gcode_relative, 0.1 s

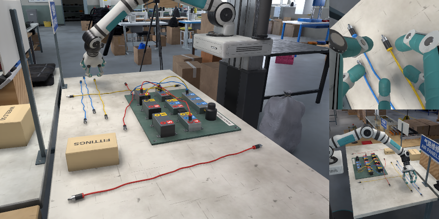R 716 -235 76, -2 -64 -77, 3 77 -64, 56, tips 0 -36 146, 34 -11 146, 21 30 146, -21 30 146, -34 -11 146. Base. Camera 818 1245 437, -31 -87 -39, -94 34 0

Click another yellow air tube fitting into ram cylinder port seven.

G91 G1 X-0.5 Y-8.2 Z-10.6 A0.0 B0.0 C0.3 S51.7
M100 (thumb) 0.0 3.0 0.0
M100 (index) -2.9 1.7 0.1
M100 (middle) -1.0 -2.4 0.0
M100 (ring) 1.0 -2.4 0.0
M100 (little) 2.5 1.1 0.0
